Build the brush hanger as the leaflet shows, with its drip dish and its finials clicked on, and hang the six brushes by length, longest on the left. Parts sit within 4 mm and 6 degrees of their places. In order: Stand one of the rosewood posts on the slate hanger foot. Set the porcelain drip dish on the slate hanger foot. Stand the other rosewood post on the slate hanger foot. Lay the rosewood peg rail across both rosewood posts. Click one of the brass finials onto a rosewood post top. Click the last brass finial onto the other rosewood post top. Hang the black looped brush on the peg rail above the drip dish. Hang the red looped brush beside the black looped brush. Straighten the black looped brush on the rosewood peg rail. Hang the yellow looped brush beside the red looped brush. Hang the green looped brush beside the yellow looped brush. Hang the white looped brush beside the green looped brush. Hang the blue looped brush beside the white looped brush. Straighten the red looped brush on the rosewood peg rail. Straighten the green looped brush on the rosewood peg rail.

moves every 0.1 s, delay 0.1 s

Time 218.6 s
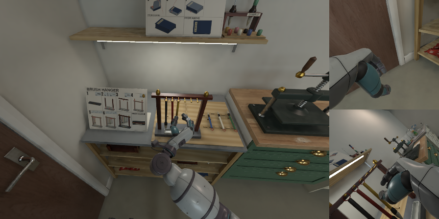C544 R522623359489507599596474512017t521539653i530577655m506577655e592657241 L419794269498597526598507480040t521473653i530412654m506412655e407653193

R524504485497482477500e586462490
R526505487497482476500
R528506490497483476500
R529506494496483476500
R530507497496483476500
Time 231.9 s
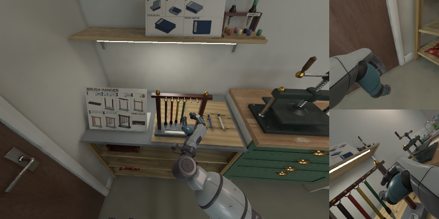C544 R534622361471518594588466533018t521539653i529577654m506577654e614647234 L419794269498597526598507480040t521473653i530412654m506412655e407653193

R529507499493481481500
R531507502494481481500
R532509504493481481500
R533511505493481482500
R533512507493481482500
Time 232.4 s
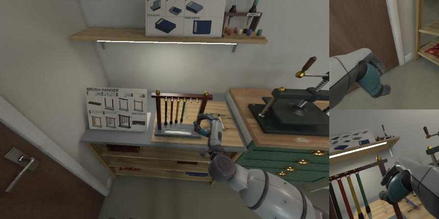C544 R548628361452541578557447563018t521539653i529577654m506577654e651614235 L419794269498597526598507480040t521473653i530412654m506412655e407653193

R534514509493480481500
R535515511493479481500
R536516513493479482500
R535516514494479482500
R534516515494479482500
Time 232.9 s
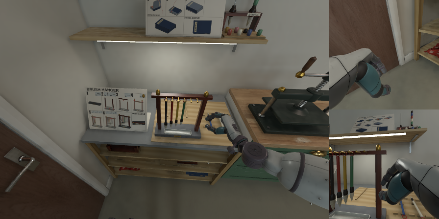C544 R564637366446565553511443581018t521539653i529577654m506577654e667581239 L419794269498597526598507480040t521473653i530412654m506412655e407653193

R533516516494479483500
R532517518495479484500
R530517519496479484500
R529517520496479484500
R528515521496479484500
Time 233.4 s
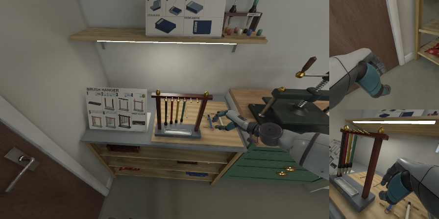C544 R580646374453584528464453580018t521539653i529577654m506577654e668577245 L419794269498597526598507480040t521473653i530412654m506412655e407653193

R527515522496479485500e490513528
R525515523497479485500
R523513525498478484500
R521515526498477484500
R521513528498477484500
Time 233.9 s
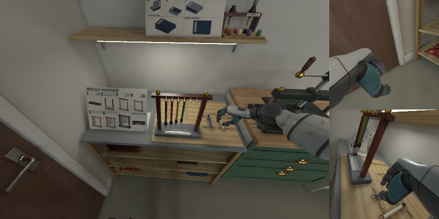C544 R593655385471595510425471559018t521539653i529577654m506577654e660587262 L419794269498597526598507480040t521473653i530412654m506412655e408654194

R519512528498477483500
R516510528499476483500
R513511527500476483500
R510512525500476482500
R507514520500479483500e475496542
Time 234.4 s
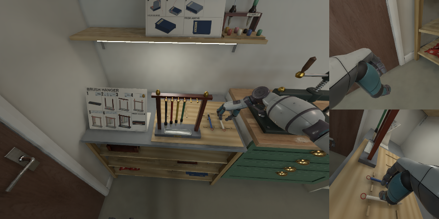C544 R602662399496600503403496522018t521539653i529577654m506577654e645592287 L419794269498597526598507480040t521473653i530412654m506412655e408654194

R503518512499484486500
R501519505499490490500
hold
R500502501501499498500
hold
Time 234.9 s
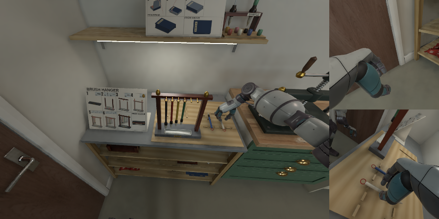C544 R604667402510599503401510506018t521539653i529577654m506577654e639591295 L419794269498597526598507480040t521473653i530412654m506412655e407653193

hold
hold
R500510500
R500519500500499500500
R500523500
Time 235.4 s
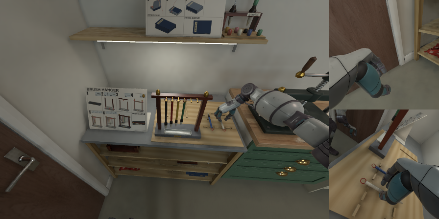C544 R604672402510599503401510505018t521539653i529577654m506577654e638593296 L419794269498597526598507480040t521473653i530412654m506412655e407653193

R500517501
R501509501
R500504500
hold
Ri500499500m500498500
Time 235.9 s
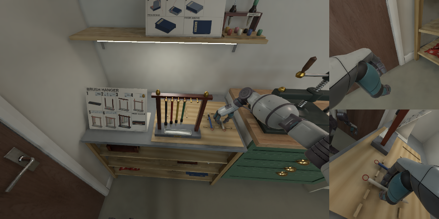C544 R604676402510599503401510505018t521539653i529577654m506577654e636595296 L419794269498597526598507480040t521473653i530412654m506412655e407653193

Rt500504500i500496500m500495500
hold
Ri500496500m500495500
Rt500503500i500496500m500495500
Rt500498500i500496500m501500500
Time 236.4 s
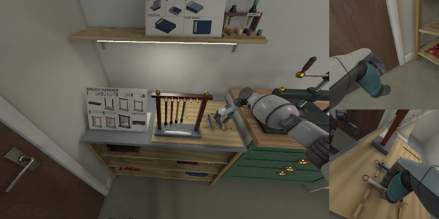C544 R604676402510599503401510505010t521542653i529573655m506572655e636595296 L419794269498597526598507480040t521473653i530412654m506412655e407653193

Rt500499500i501500500m500499500
R500500500t501506499i500498499m500498499
Rt501513497i500495498m500496498
Rt501514496i500492497m500495498
Ri500491497
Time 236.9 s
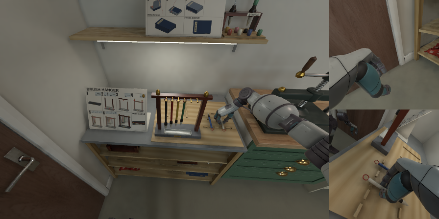C544 R604676402510599503401510505008t522543653i530572654m506571655e636595296 L419794269498597526598507480040t521473653i530412654m506412655e407653193

Rt501512496i500490497m500494498
hold
hold
R500487500500501501500t501513496i499492497
R500475499500504503500
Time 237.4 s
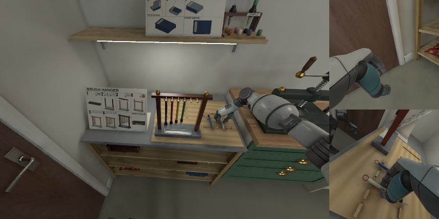C544 R604673402509600503401509506007t522543653i530571654m505570655e637595295 L419794269498597526598507480040t521473653i530412654m506412655e407653193

R500468497500511508500
R499472493500518514500e523494474
R497475490500523517500
R496476487501524518500
R492479485501524518500
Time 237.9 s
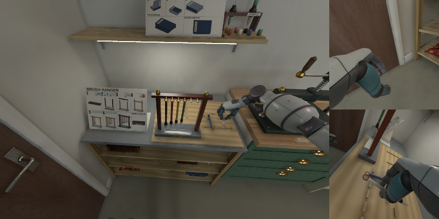C544 R601660398489599503407488536007t521543653i530571654m505570655e648592282 L419794269498597526598507480040t521473653i530412654m506412655e407653193

R490481483501524518500
R488484481502524518500
R487485480502524517500
R485487479502523517500e521486456
R482487478502523517500
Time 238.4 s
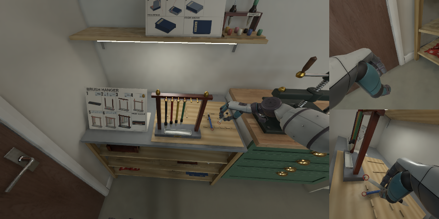C544 R594651389464592515437464569007t521543653i530571654m505570655e661587259 L419794269498597526598507480040t521473653i530412654m506412655e407653193

R480489477503523517500
R478490477503522517500
R478491478503520516500
R478492480503518515500
R476494480504517515500
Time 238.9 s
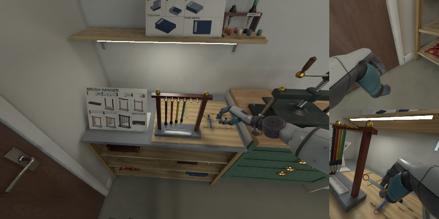C544 R583644379449578535478449583007t521543653i530571654m505570655e666583243 L419794269498597526598507480040t521473653i530412654m506412655e407653193

R475494479504517515500
R473493478504518515500e488535467
R469491477504519517500e481545465
R466492476505521518500e472557463
R464491476505521519500e461566462
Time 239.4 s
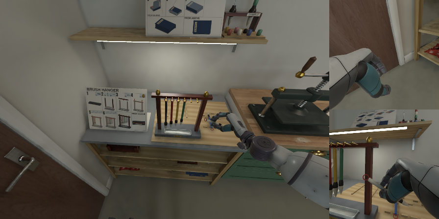C544 R568639368444560557521443580007t521543653i530571654m505570655e659602225 L419794269498597526598507480040t521473653i530412654m506412655e407653193

R463490478506521519500e450571463
R463489480506521519500e446567472
R463490482506521520500t500513496e446559483
R464488485507520520500e447552494
R465486488507520520500e445548503
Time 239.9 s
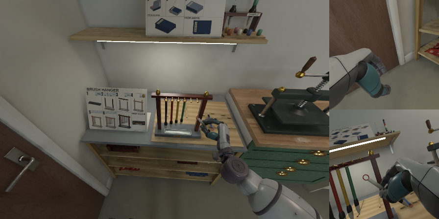C544 R551632359453534581566452558007t521543653i530571654m505570655e635632214 L419794270498597526598507480040t521473653i530412654m506412655e407653194

R466487491507520520500e444545512
R468486494507520520500e440543517
R470487498506520520500e428543514
R473487502506520521500e416542510
R477488506506520521500e410537512
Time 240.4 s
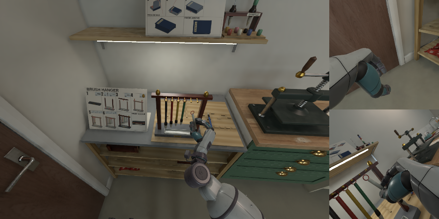C544 R538624357477511597594477525007t521543653i529571654m505570655e601654219 L419794270498597526598507480040t521473653i530412654m506412655e407654194

R481491510505520519500e416528518
R487493517503516515500e439516528
R493496520502511511500e460507529
R499500514500506506500
R500501505
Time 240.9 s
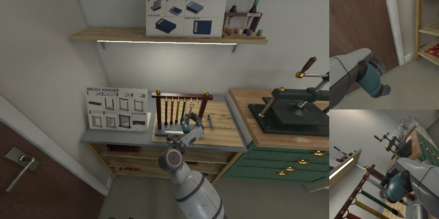C544 R534622363499504600600500501007t521543653i529571654m505570655e573662228 L419794269498597525598507480040t521473653i530412654m506412655e408653193

hold
hold
hold
hold
R500500501
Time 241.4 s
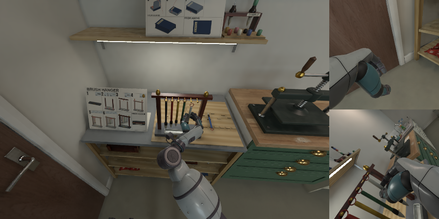C544 R534621364500504600600500500007t521543653i529571654m505570655e573663229 L419794269498597526598507480040t521473653i530412654m506412655e407654193

hold
hold
R500500501
R501499506500502498500e508498515
R502499512501503496500e513496527
R503499517501503497500e509496527
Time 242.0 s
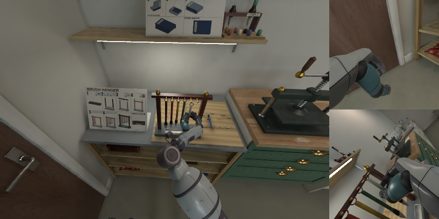C544 R534621366502503600600498498007t521543653i529571654m505570655e576662235 L419794270498597526598507480040t521473653i530412654m506412655e408654194

R502501518e501498519
R501501515
R500505510
R500503505
hold
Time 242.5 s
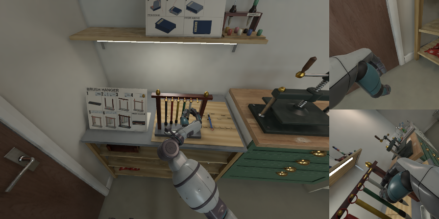C544 R535622373503503600600497497007t521543653i529571654m505570655e575661241 L419794269498597526598507480040t521473653i530412654m506412655e407653193

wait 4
R500500499
hold
hold
hold
R500501500
Rt500510497i500494498m501496498
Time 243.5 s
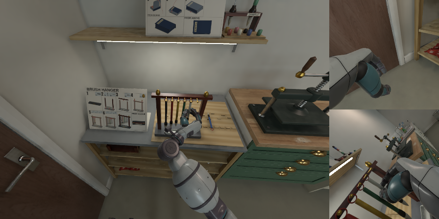C544 R535622373503503600600497497007t521543653i529571654m505570655e575661240 L419794269498597526598507480040t521473653i530412654m506412655e407653193

R500501500t500503499i500498499m500499499
Rt500499500i500501500m500501500
hold
Rt500499500i500501500m500501500
Ri500501500m500501500
